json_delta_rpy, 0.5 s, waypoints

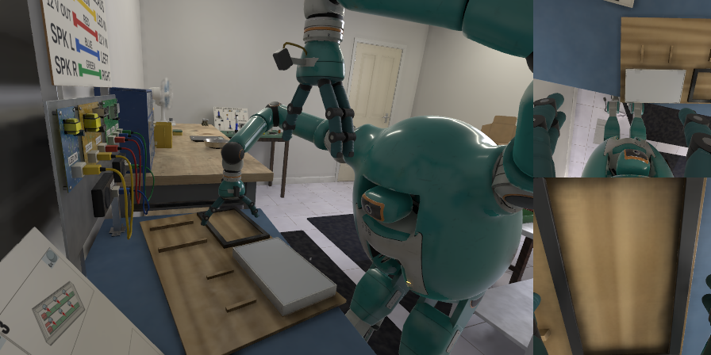R 391 -400 30, -1 0 -100, -100 -3 1, 126, tips 0 -95 132, 12 94 134, -12 93 134. L 437 44 381, 0 0 -100, 0 -100 0, 126, tips 0 75 145, 12 -74 147, -12 -74 147. Base. Camera 732 414 445, -48 -83 -28, -87 48 7

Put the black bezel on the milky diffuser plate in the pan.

{"right": {"position": {"x": 0.0, "y": 0.0, "z": -14.0}, "rotation": {"roll": 0.1, "pitch": 0.1, "yaw": 0.0}, "thumb": {"thumb_x": 0.0, "thumb_y": -0.2, "thumb_z": -0.1}, "index": {"index_x": 0.0, "index_y": 0.6, "index_z": -0.5}, "middle": {"middle_x": 0.0, "middle_y": 0.9, "middle_z": -0.8}}, "left": {"position": {"x": 0.4, "y": 0.5, "z": -0.8}, "rotation": {"roll": 0.0, "pitch": -0.1, "yaw": 0.0}}, "base": {"forward": -0.3, "left": 0.1, "turn_left": 0.0}}
